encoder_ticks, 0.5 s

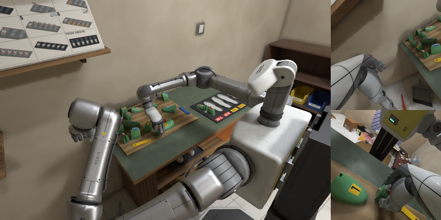R joints 91 24 -79 74 131 -93 -102, 572 37 45, 0 0 -100, -98 19 0, 29, tips 15 28 134, 25 74 135, 6 73 135, -11 44 68. L joints 28 79 9 130 78 -98 44, 521 430 249, 0 0 -100, -100 0 0, 104, tips 9 10 133, 25 -112 135, 7 -113 135, -11 -113 131. Torso joints 588. Base. Camera -76 597 761, 60 -58 -56, -70 -71 -3
3089,2316,1148,2887,3536,993,887,29,15,28,134,25,74,135,6,73,135,-11,44,68,2365,2949,2150,3522,2937,937,2554,104,9,10,133,25,-112,135,7,-113,135,-11,-113,131,588,0,0,2048

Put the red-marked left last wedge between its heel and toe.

3111,2499,1163,3046,3603,1062,1031,14,17,54,126,24,61,131,6,59,130,-11,45,62,2368,2950,2148,3522,2939,936,2555,104,9,10,133,25,-112,135,7,-113,135,-11,-113,131,587,0,0,2048
